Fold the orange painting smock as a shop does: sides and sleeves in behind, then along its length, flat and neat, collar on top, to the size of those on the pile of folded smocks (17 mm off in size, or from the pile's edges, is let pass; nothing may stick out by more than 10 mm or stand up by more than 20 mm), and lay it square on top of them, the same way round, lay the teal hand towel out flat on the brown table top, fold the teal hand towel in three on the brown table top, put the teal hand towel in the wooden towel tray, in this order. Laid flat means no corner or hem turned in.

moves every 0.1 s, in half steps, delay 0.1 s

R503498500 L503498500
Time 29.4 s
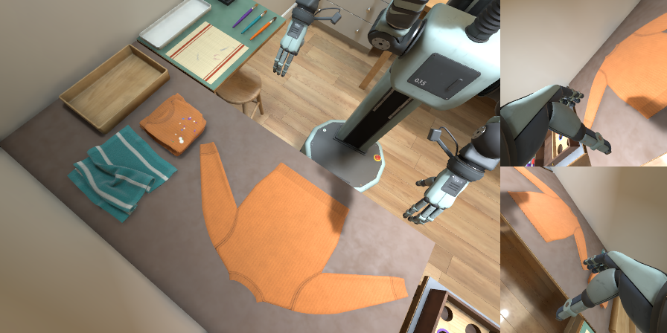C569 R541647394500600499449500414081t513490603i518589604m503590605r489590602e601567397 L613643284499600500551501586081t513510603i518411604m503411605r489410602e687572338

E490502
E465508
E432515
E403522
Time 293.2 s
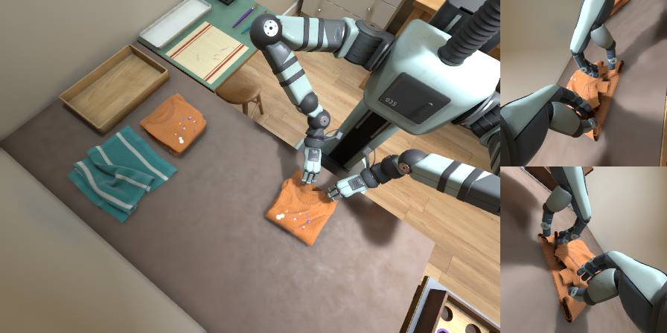C569 R563697318497596472486471405025t512521604i518558605m503558605r489559602e520620395 L585697304487599495592514537016t513475604i518447605m503446605r489446602e646608273

R480498500472506506500t500499500i500501500m500501500r500501500 L491502508509506477500t500500501i500500501m500501500r500502500
R480498497475506506500t500496500i500504500m500504500r500504500 L493504507509506477500t499500500
R484498496480506506500t500499500i500501500m500501500r500501500 L494504506509504480500t500495498i500502499m500502499r500501500
R492500494486504503500t500496500i500503500m500503500r500503500 L496504504507504484500t500498500i500502500m500501500
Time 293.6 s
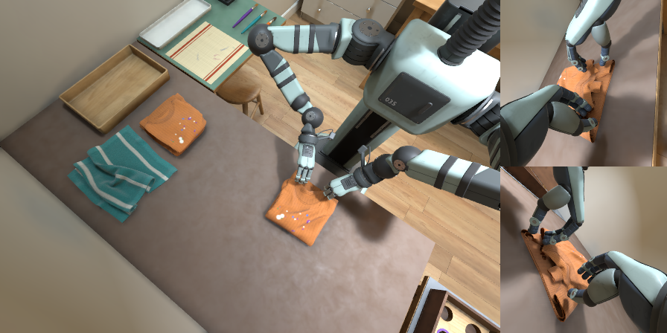C569 R558697318491589455483454413032t512518604i518562606m503562605r489562603e520639407 L583698306505600502594494533013t513473604i518448606m503447605r489448602e643605276

R496500496490502501500 L499502504504502490500t500496499i500504499
L500500503501500496500t501491497i500506498m500502499
Lt502484494i499510496m500504498r500505500
Lt500502500i500499500m500499500r500501500
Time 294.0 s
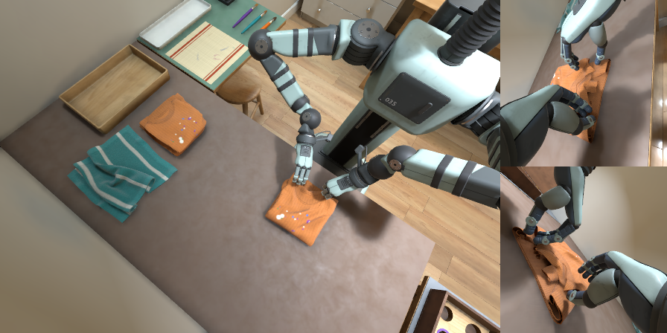C569 R557697318490587451482450415036t512515604i518563606m503563605r489564603e520641407 L583698307510599504594489532003t513467602i518453604m503449604r489449602e642605277

Lt500501501i500500501m500500501r500504500
Lt501495499i500504499m500501500
Lt501490496i500506498m500504499
R506500500 Lt499507502i500495501m500500501r500497500
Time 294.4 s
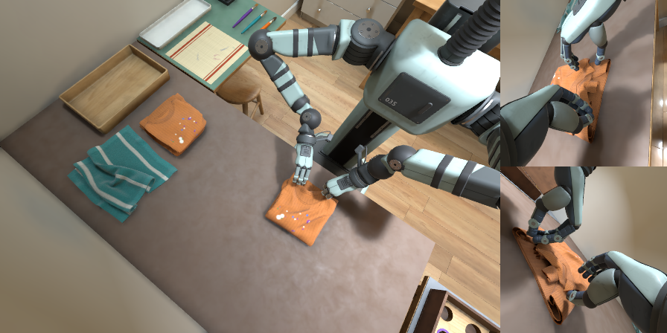C569 R557697317490587451482450415036t512515604i518564606m503563605r489564603e520642407 L583698307510599504594489532000t513463602i517455604m503451604r489453603e642605277

hold
hold
hold
R501498501 L499500504
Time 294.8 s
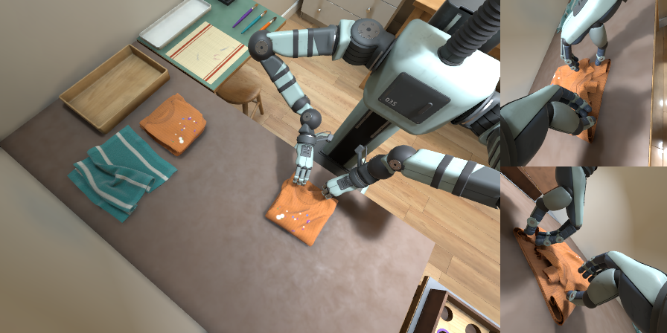C569 R557697317490587451482450415036t512515604i518564606m503563605r489564603e520642406 L583698307510599504594489532009t512471604i517449605m503450605r489449603e642605277

R499498501 L494500506m500499500r500499500
R496500501 L489504508t500501500
R493504499 L484506513500502500500
R490506496500498503500 L483510514
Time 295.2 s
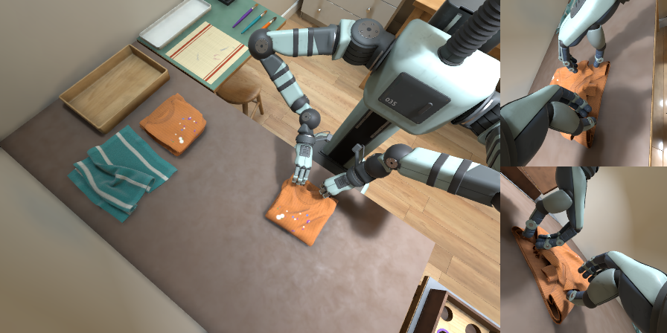C569 R556697317490587451482450415036t512515604i518564606m503563605r489564603e520641407 L581699308510599504594489532010t512472604i517449605m503449605r489449603e640605278

R489506494 L483514514
R487506493500500500500 L483516514
R486506489 L484516513
R487508484 L490516510
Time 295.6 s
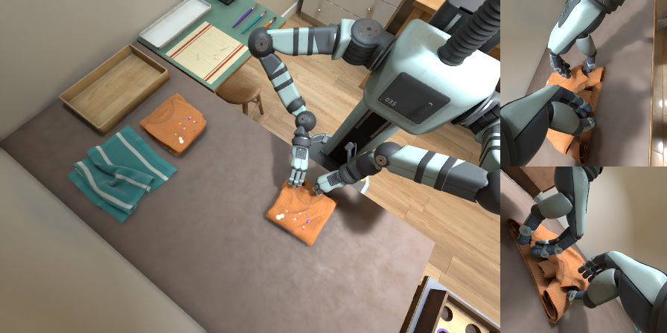C569 R553699316490586451483450415036t512515604i518564606m503563605r489564603e520640407 L576702311510599504594489531011t512472604i517449605m503449605r489448603e635608281

R492506483 L496516504
R494502486 L500512503
R497500492 L503506500
R499498496 L504504501r501499500
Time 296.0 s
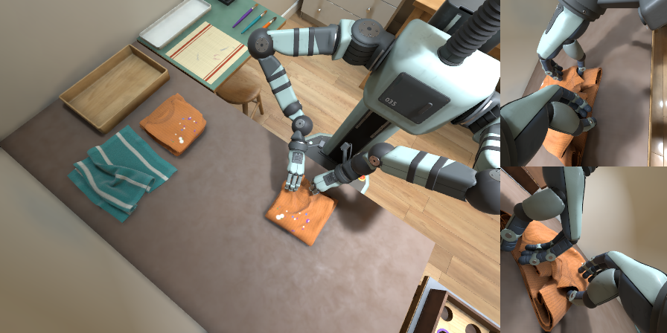C569 R550700312490586451483450415036t512515604i518564606m503563605r489564603e520639405 L575705312510599503594490531011t512472604i517449605m503449605r489449602e632610282

R501498499
Lr501498500
L503502500500500500500
Li501499501r500497501
hold
Lr499497501
Li500498500
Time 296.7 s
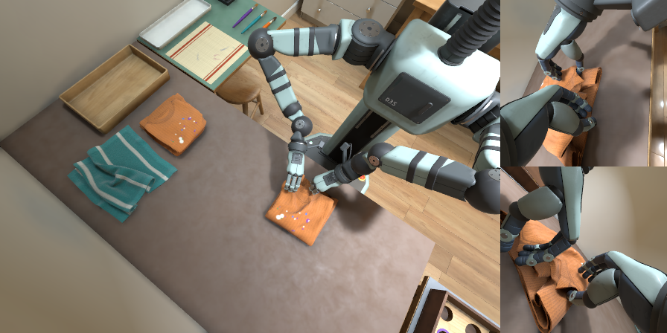C569 R550700312490586451483450415036t512515604i518564606m503563605r489564603e520639404 L575705312510599503594490531011t512472604i518449605m503449605r490449601e632610282

Lr499497501
hold
hold
hold
Lr500497502
hold
Lr500496502
Li500498501
hold
hold
hold
hold
hold
Li500499500
Lr499495501
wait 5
Lr500497501
Li500499500
hold
hold
Rt501502500i500499500m500499500r500497500 Lr500497502
R503500500t501507499i500496499m500498499r500494500 L504506499
R501502499t500502500i500498500m500498500r500498500
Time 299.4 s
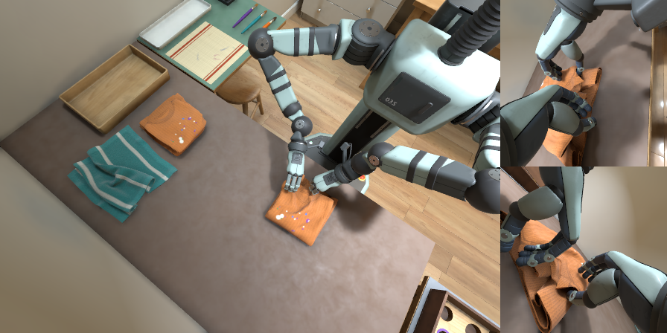C569 R550700312490586451483450415036t512515604i518563606m503563605r489563603e520639404 L575705312510599503594490531011t512472604i518448605m503449605r489448602e632610282

Rt500503500i500496500m500496500r500498500
Rt500505500i500497500m500498500r500497500
Rt500500501i500499500m500499500r500497500
Rt500502500i500497500m500497500r500497500
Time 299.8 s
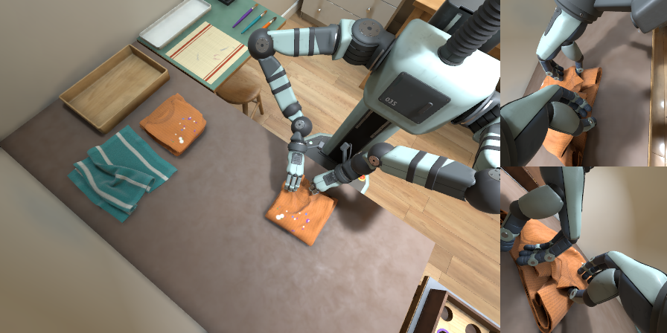C569 R550700312490586451483450415028t513520604i518559605m503560605r489559603e520639404 L575705312509600503594490531011t512472604i518449605m503449605r490448602e632610282

R501500499t500502500m500499500r500496500
Rt501511497i499493498m500496499r500496500
Rt500502500i500499500m500498500r500500499
Rt500505499i500497500m500498500r500499500
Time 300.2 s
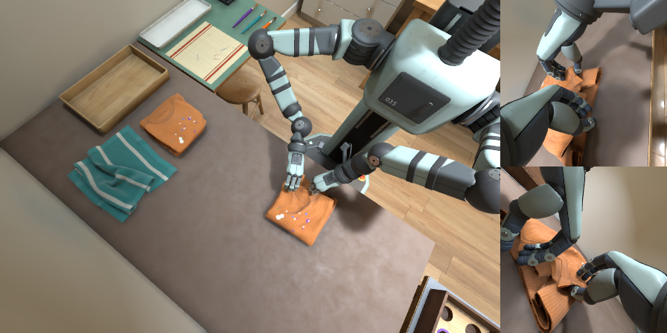C569 R550701312490586451483450415018t513526604i517554604m503557605r489554603e520639404 L575705312509600503594490531011t512472604i518449605m503449605r490448602e632610282

Rt500509497i500495499m500497499r500498500
Rt501514495i500491497m500496498r500496500
Rt501513496i500492498m500495499r500496500
R501500501t501509497i500495498 Li500499501
R503502500t501507498i499495499m500497500r500498500
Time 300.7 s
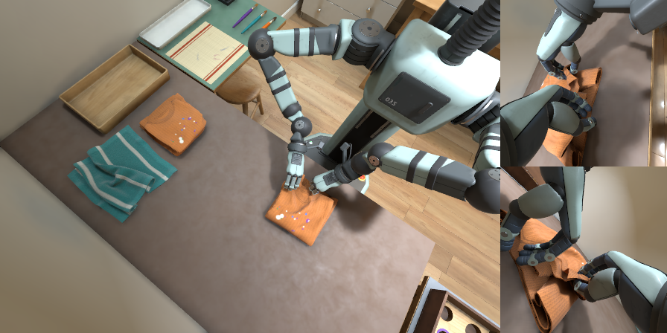C569 R550701312490586451483450415003t514536601i518549603m504553603r489551602e520639404 L575705312509600503594490531011t512472604i518449605m503449605r490448602e632610282

R501502499t501508497i499493498m500497499r500498500 Lr500495501
Rm500497499r500498500
R501500499t501509497i500492498m500497500r500498500
Rm500497499r500498500
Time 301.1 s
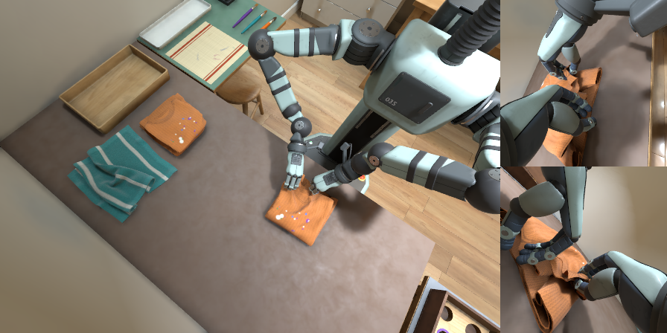C569 R550701311490586451483450415000t513537601i517549604m503550604r489548602e520639403 L575705312509600503594490531011t512472604i518449606m503449605r490448602e632610282

Rt501510496i500491497m500496499r500498500
Rt501511496i499490497m500496499r500497500 Lr499496502
R501500501 Li500498500
Rm500496499
Rt502512495i500489496r500498500
Rm501496499
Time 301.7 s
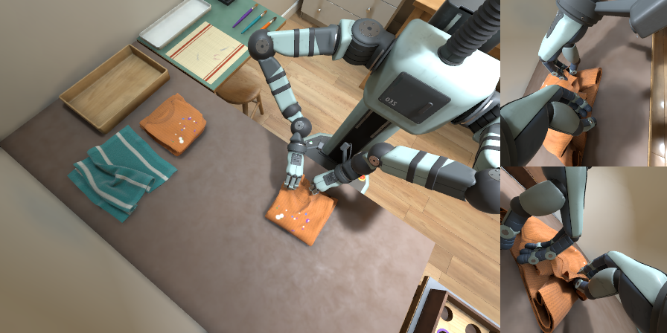C569 R550701312490586451483450415000t513537602i518548605m504548604r489544603e520639404 L575705312509600503594490531011t512472604i518449605m503449605r489448602e632610282

hold
Rm500496499
Rt501513495m500496498
Lr500496501
Ri498489496r500499500
hold
R501498499t502513494i499488495m500496498
R501494499 Lr499497502
R503490500
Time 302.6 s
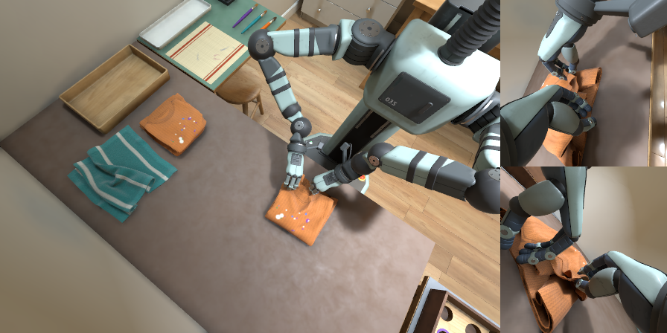C569 R549701311490586451483450415000t513538602i518548605m503547604r489543602e520639404 L575706312509600503594490531011t512472604i518449605m503449605r490448602e632610282

R503486503
R504482504e500494514
R506480506
R507482507
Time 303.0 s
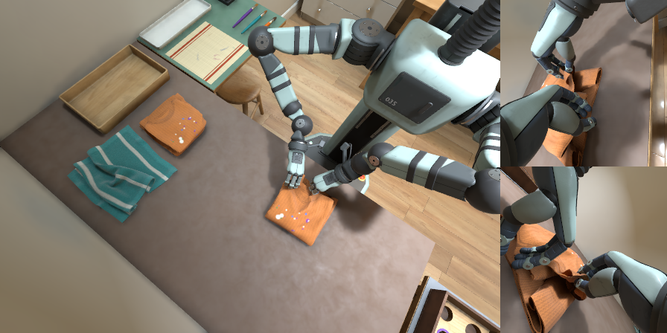C569 R550698312490586451483450415000t513538602i519548605m503547604r489543602e520638405 L575705312509600503594490531011t512472604i518449605m503449605r489448602e632610282

R510486510
R513492513
R513496516
R514500517 Lr500496501
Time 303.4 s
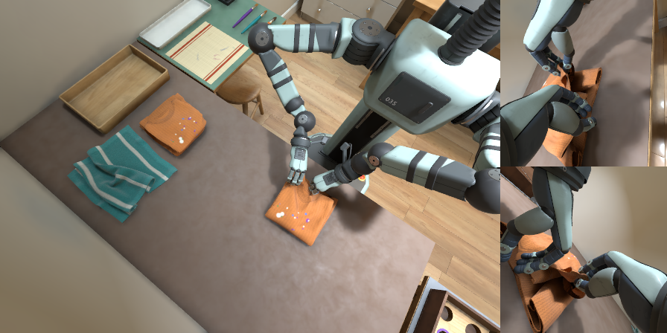C569 R552695314490586451483450415000t513538602i519548605m503547604r489543602e520637408 L575705312509600503594490531011t512472604i518449605m503449605r489448602e632610282

R514502517
R513504516
R511510514
R510514510
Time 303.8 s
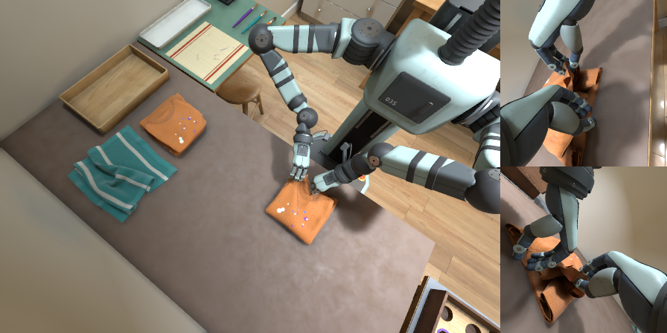C569 R554697318490587451483450415000t513538602i519548605m503547604r489543602e520640410 L575706312509600503594490531011t512472604i518449605m503449605r490448602e632610282

R508516506
R506516503 Lr500496502
R504512501
hold
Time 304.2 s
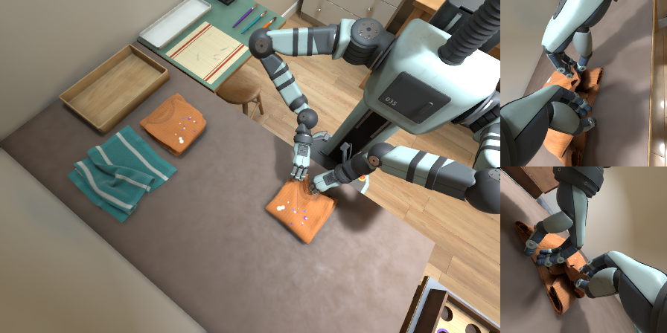C569 R555700319490587451483450415000t513538602i519548605m503547604r489543602e521642409 L575706312509600503594490531011t512472604i518449605m503449605r490448602e632610282

hold
hold
hold
Li501499501
hold
hold
hold
Lr499496501
L504506501i500498500
hold
Li499498500
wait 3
Li500498501
hold
Lr500497502
hold
hold
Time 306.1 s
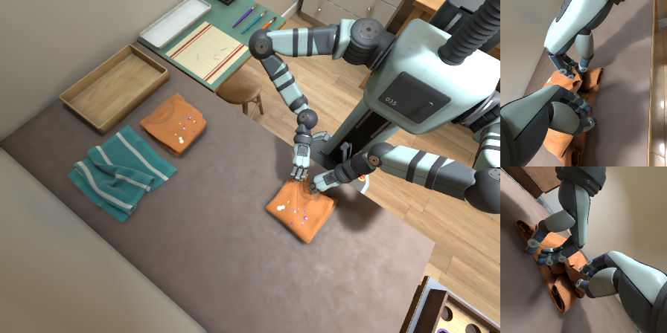C569 R555700319490587451483450415000t513538602i519548605m503547604r489543602e521643408 L575705312509600503594490531011t512472604i518448605m503449605r490448602e632610282

hold
Li501497500
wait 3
R501500501 Lr500496501
Li500499501
Rt502510496i498490497m500497499
R504498501t501503499i499494498m500498500r500503500
R506498503t500492502i499502500m500504501r500508500 Li500499500
R504498504t501491502i500503500r500508500
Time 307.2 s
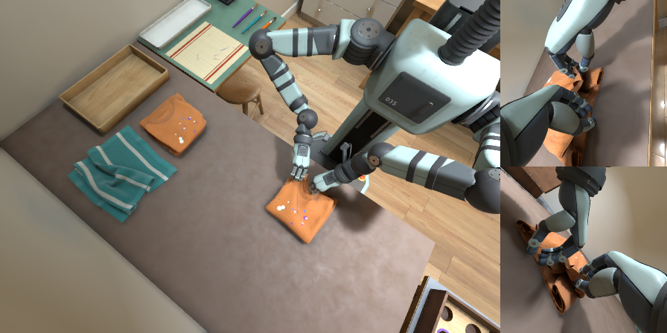C569 R555700319490587451483450415000t512537603i518548605m503547605r489544602e521643409 L575705312509600503594490531011t512472604i518448606m503449605r490448602e632610282

R504498504t501490502i499504500
R506498506t500493501i500504500m500503500r500504500
R507498504
R506498503i500503500m500502500r500503500 Lr499496502
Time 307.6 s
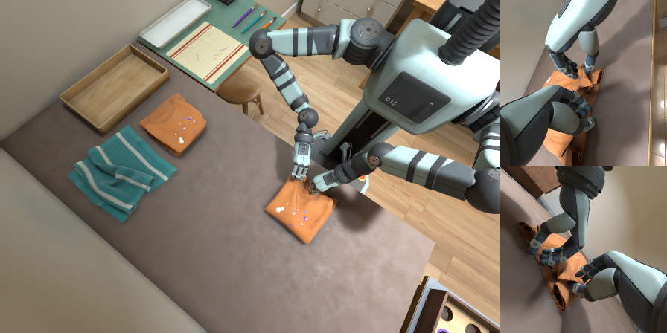C569 R556700320490587451483450415013t513527605i518552605m503552605r489552602e521643409 L575705312509600503594490531011t512472604i518448605m503449605r490448602e632610282

R506498503t500498500m500502500r500503500 Li499500500
R504498504t500495500i500505500m500505500r500506500
R504498504t500492500i500507500m500508500r500507500
R504498504
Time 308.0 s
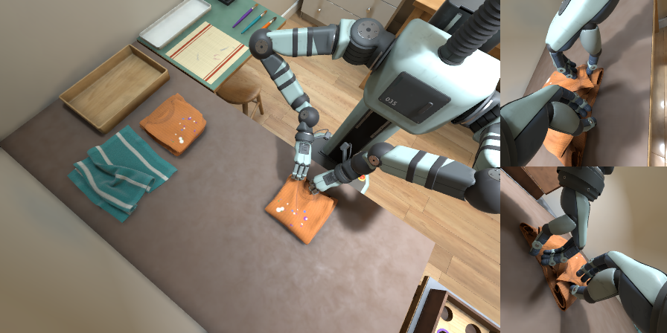C569 R556700321490587451483450415020t513523605i518556605m503555605r489556602e521643410 L575705312509600503594490531011t512472604i517448605m503449605r489448602e632610282

R507498507 Lr500496501
R508496511 Li501500501
R508494514
R511494517
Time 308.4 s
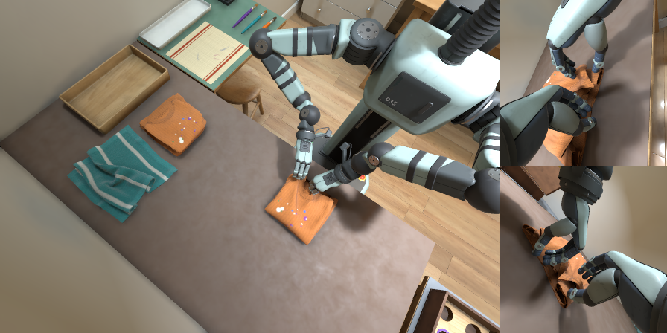C569 R558699323490587451483450415030t512518605i518561605m503561605r489561602e521644411 L575705312509600503594490531011t512472604i517449605m503449605r489448602e632610282

R510496513
R506498506 Li500499500
hold
Li500498500
Li500498500
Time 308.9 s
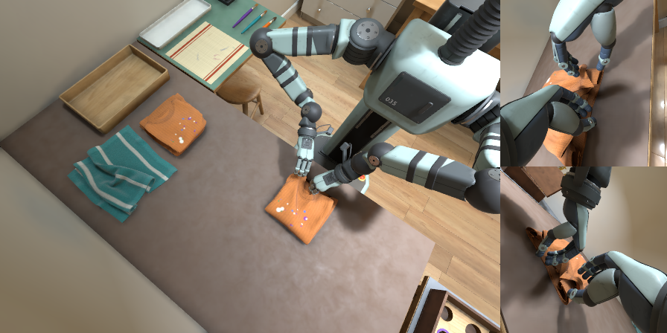C569 R559699325490587451483450415031t512518605i518561605m503561605r489561602e522645412 L575705312509600503594490531011t512472604i518449605m503449605r489448602e632610282

Rr500501500 L506502500t500501501m500499500r500495502
R501496499503500500500 L508492500t500501500i500498500e507500496
R501490499510498499500t500499500i500501500m500501500r500501500 L511480500t500502500i500497500m500498500r500494501e511492494
R501484499517496497500 L516464499500504500500i500498500
R499482501524496496500t500498500i500502500m500502500r500502500 L520452497500510500500t500502500m500498500r500498500
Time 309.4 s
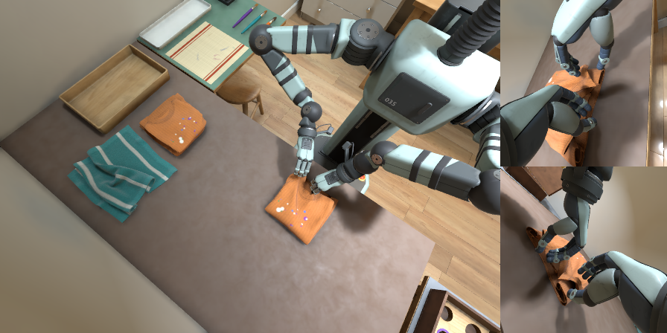C569 R558697325492590457484456412032t512517605i518561605m503562605r489562602e521639414 L576701312510599503595490530015t512474604i518446605m503447605r489443603e634608281

R497484503528498494500 L525456489500520500500t500502500i500499500m500498500r500501499
R493486504528502497500 L525466483501530501500t500503500i500498500m500498500
R493490501524504499500i500501500 L524476482500534503500m500498500
R493492501520504497500t500499500i500501500m500501500r500501500 L523482483500534503500t500502500i500498500m500498500
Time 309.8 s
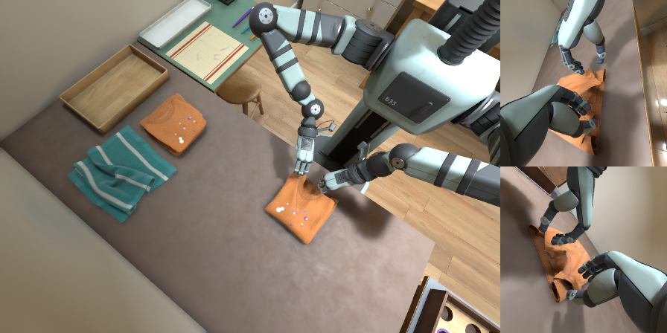C569 R557694325494596471483471406035t512516605i518563605m503563605r489563602e520624411 L581694309510600501599490514018t512476604i518445605m503445605r490443602e643603277

R493492504517504497500 L520486486501534501500t500502500m500498500r500499500
R494492506514504497500t500498500i500501500r500501500 L518488487500536500500t501502500i500498500m500498500r500498500
R497494503513504499500 L517488486500536500500m500498500
R497496500510504499500i500501500m500501500r500501500 L514490486500534500500t500502500i500498500m500498500r500498500e535512485
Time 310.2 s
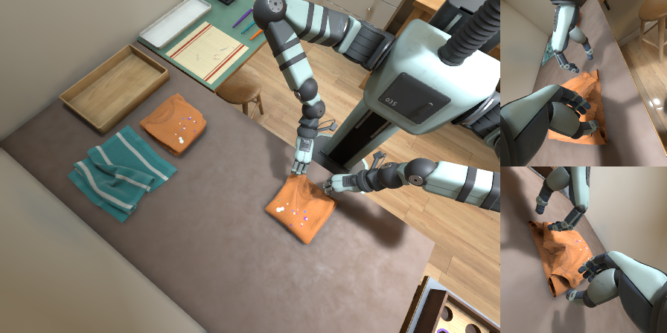C569 R556692326496599483480483404037t512514605i518564605m503564605r489564602e522609401 L585691305509600499598491484023t513479604i518443605m503443605r489442602e656603271

R497496500508502500500 L513494487500534500500t500502500e527512487
R499496501506502500500i500501500 L510494490500534500500t500502500i500498500m500498500r500498500
R499496501506504500500 L510494493501534501500
R499498501506504500500r500501500 L510494493500534500500t500502500i500498500m500498500r500498500
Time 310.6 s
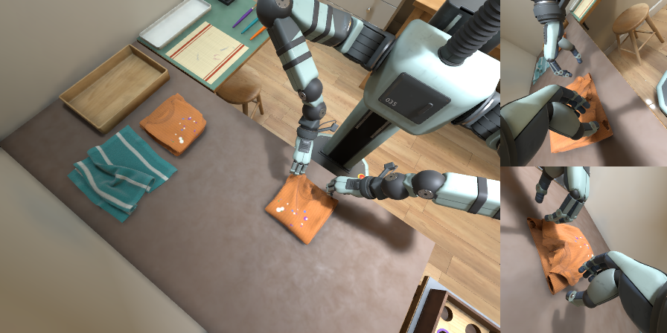C569 R555692326497599488478487403038t512514605i518565605m503565605r489565602e523605399 L587690303508600497592491463027t513480604i518441605m503441605r489440602e660604270

R499496499504504499500 L510494490500534500500
R499498501504504499500t500499500i500501500m500501500 L510496490500534500500t500502500
R499498501506502500500 L509496492500532500500i500499500m500499500r500499500
R499498501504502499500 L507496493500532500500t500502500i500499500m500499500r500499500
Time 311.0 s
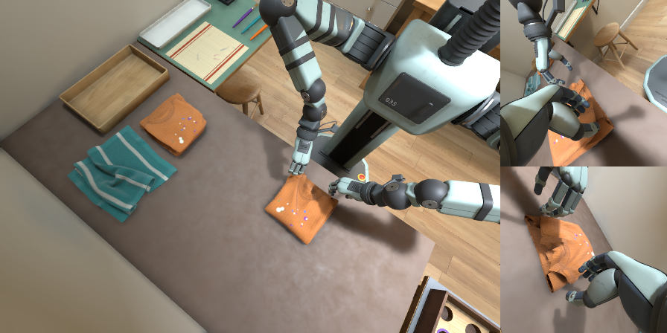C569 R554691326497600492475491404039t512514605i518565605m503565605r489566602e525602396 L588689300507600495580491440030t512482604i518439605m503439605r489439602e662604269

R497496500504504499500 L507496493500534500500i500499500m500499500
R499498501503504500500r500501500 L507496493500534500500i500498500m500498500r500498500
R500498500503504500500 L507496493500534500500
R500498500503504500500 L506496494500534500500t500502500
